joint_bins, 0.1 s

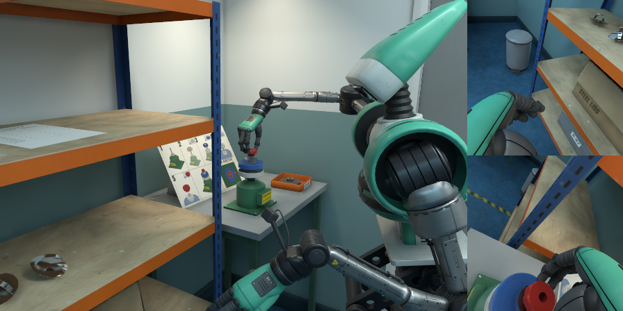R joints -26 107 33 79 137 -72 -65, 505 -437 233, -1 -1 -100, 53 85 -1, 36, tips 14 24 124, 25 74 125, 6 74 125, -10 40 61, -21 40 55. L joints -18 5 21 144 16 -69 67, 415 304 76, 53 -47 -71, -54 -83 16, 96, tips 15 12 123, 21 -106 124, 4 -106 125, -13 -107 122, -28 -104 102. Torso joints 205. Base. Camera 247 1007 569, 22 -95 -24, -97 -22 0

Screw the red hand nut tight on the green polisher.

149 111 120 148 87 134 185 56 128 128 128 128 128 128 128 128 128 128 128 127 128 128 128 128 128 128 128 128 128 128 255 128 128 128 128 128 128 128 128 128 128 128 128 128 128 128 128 128 128 128
